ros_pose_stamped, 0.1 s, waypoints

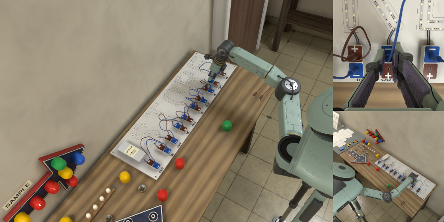R 781 -396 866, 29 0 -96, 0 -100 0, 11. Base. Camera 250 716 2102, 39 -49 -78, -84 -54 -8
pose: {position: {x: 0.7810, y: -0.3959, z: 0.8657}, orientation: {x: -0.989, y: 0.002, z: -0.149, w: 0.001}}
gripper: {position: 0.0114}
base: {forward: 0.0000, left: 0.0000, turn_left: 0.000}

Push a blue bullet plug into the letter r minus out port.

pose: {position: {x: 0.7812, y: -0.3956, z: 0.8663}, orientation: {x: -0.991, y: 0.007, z: -0.135, w: 0.000}}
gripper: {position: 0.0057}
base: {forward: 0.0004, left: -0.0001, turn_left: 0.000}
